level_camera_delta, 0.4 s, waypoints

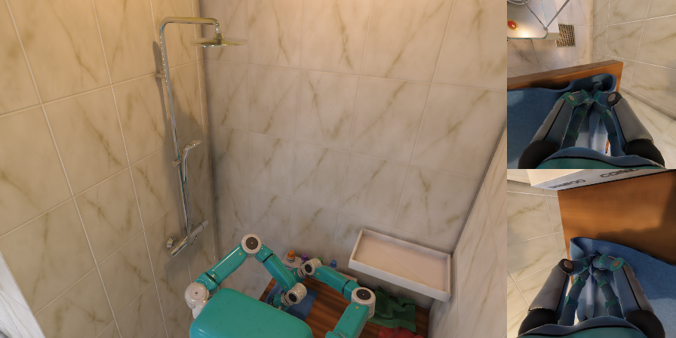R 170 1334 1166, -53 80 28, 17 42 -89, 6, tips 0 -10 124, 11 0 123, 0 10 123, -11 0 124. L 84 1338 1010, -48 83 28, -86 -39 -34, 1, tips 0 7 124, 3 0 120, 0 -8 122, -14 0 121. Base. Camera 1357, 0 49 87, 100 0 0

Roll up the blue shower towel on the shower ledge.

R496502502486500474557t500472499i530500499m500531500r472500498 L494501503487500478556t500528498i533500503m500470501r473500502 B500500500
